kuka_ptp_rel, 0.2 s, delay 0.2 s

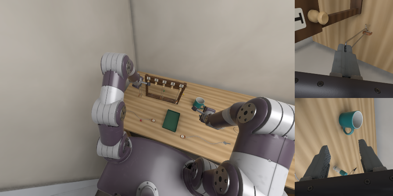R joints 8 -7 54 114 0 -26 90, 454 -247 1017, 69 -10 -72, 71 -10 70, 57. L joints 9 28 17 102 1 -1 70, 568 270 1020, 55 9 -83, -83 19 -53, 2. Torso joints 762. Camera 13 23 1630, 57 19 -80, 31 -95 0

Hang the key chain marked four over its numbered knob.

R: PTP_REL {A1 -0.03, A2 0.05, A3 -0.01, A4 -0.05, A5 0.07, A6 0.03, A7 -0.04}
L: PTP_REL {A1 -4.75, A2 -4.54, A3 1.74, A4 4.80, A5 1.10, A6 -3.51, A7 5.24}
L: GRIP(0.0)
